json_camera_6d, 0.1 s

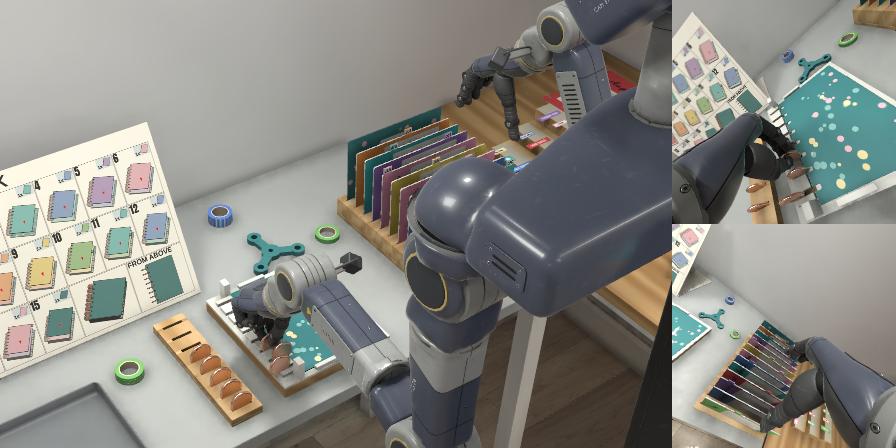R 239 -169 1711, -3 78 62, -59 -51 62, 96, tips 15 -12 123, 21 106 124, 4 106 125, -13 107 122, -28 104 102. L -102 174 1700, -3 78 62, 59 52 -62, 0, tips 14 -39 124, 23 -55 125, 6 -54 125, -10 -42 56, -22 -42 51. Base. Camera 2049, 3 -78 -62
{"right": {"position": [0.239, -0.169, 1.711], "rotation": [-0.806, 0.348, -0.479, -0.591, -0.513, 0.622], "gripper": 0.096, "thumb": [0.015, -0.012, 0.123], "index": [0.021, 0.106, 0.124], "middle": [0.004, 0.106, 0.125], "ring": [-0.013, 0.107, 0.122], "little": [-0.028, 0.104, 0.102]}, "left": {"position": [-0.102, 0.174, 1.700], "rotation": [0.810, -0.343, 0.476, 0.585, 0.518, -0.624], "gripper": 0.000, "thumb": [0.014, -0.039, 0.124], "index": [0.023, -0.055, 0.125], "middle": [0.006, -0.054, 0.125], "ring": [-0.010, -0.042, 0.056], "little": [-0.022, -0.042, 0.051]}, "base": [0.000, 0.000, 0.000]}

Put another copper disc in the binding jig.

{"right": {"position": [0.239, -0.169, 1.711], "rotation": [-0.806, 0.348, -0.479, -0.591, -0.513, 0.622], "gripper": 0.096, "thumb": [0.015, -0.012, 0.123], "index": [0.021, 0.106, 0.124], "middle": [0.004, 0.106, 0.125], "ring": [-0.013, 0.107, 0.122], "little": [-0.028, 0.104, 0.102]}, "left": {"position": [-0.103, 0.173, 1.699], "rotation": [0.810, -0.343, 0.476, 0.585, 0.517, -0.624], "gripper": 0.000, "thumb": [0.014, -0.041, 0.124], "index": [0.023, -0.054, 0.125], "middle": [0.006, -0.054, 0.125], "ring": [-0.010, -0.042, 0.057], "little": [-0.021, -0.041, 0.052]}, "base": [0.000, 0.000, 0.000]}
